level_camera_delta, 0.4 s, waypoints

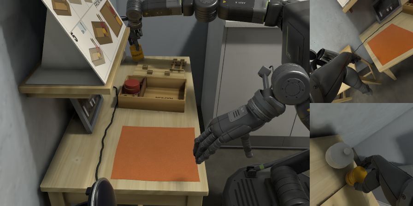R -95 566 1416, 22 98 -3, -33 10 94, 51, tips 15 14 124, 23 80 125, 6 79 125, -10 40 63, -21 39 57. L 160 483 547, 0 100 0, 100 0 -4, 96, tips 15 12 123, 21 -106 124, 4 -106 125, -13 -107 122, -28 -104 102. Base. Camera 641, 0 53 85, 100 0 0

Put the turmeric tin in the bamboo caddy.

R500475499500500500485t500515498i500490499m500492499r500500495l500501496 L500500500500500500500 B500500500
